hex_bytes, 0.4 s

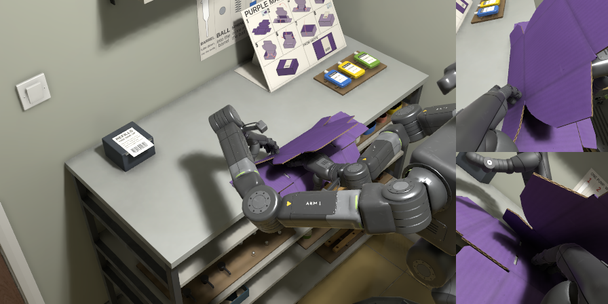R 190 1289 1253, -31 88 35, -58 -47 66, 96, tips 15 -12 123, 22 104 125, 5 104 125, -12 105 122, -28 103 103. L 70 1228 1237, 21 91 -36, -52 -20 -83, 96, tips 15 36 106, 20 -130 107, 3 -129 110, -13 -131 104, -30 -123 85. Base. Camera 2177, -2 68 73, 100 3 0

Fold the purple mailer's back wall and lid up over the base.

7FF7F88078008008001EF80181A8007EF7FE7FB7F28018058008008008008008008038008277D880C7FC00080080080080E80A80880D7FE7F9800800800800800800800800800
